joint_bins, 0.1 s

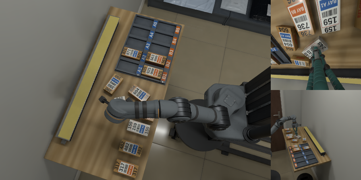R joints -53 45 43 49 -50 108 138, 614 113 -7, 3 -27 -96, -28 92 -27, 5. Torso joints 607. Camera 516 374 1028, 3 -34 -94, -99 -10 0

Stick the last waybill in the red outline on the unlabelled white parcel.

128 128 128 128 128 128 128 0 128
